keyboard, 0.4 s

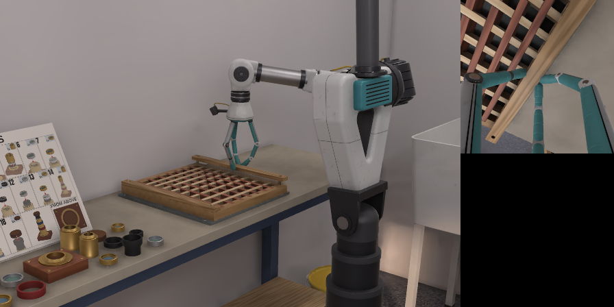R 29 629 2178, -1 100 -3, 62 3 78, 18, tips 0 -26 199, 6 8 197, -8 7 197. Base. Camera 689, 0 26 97, 100 0 0

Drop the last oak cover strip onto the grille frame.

> f10 x15 middle -1 -1 -1
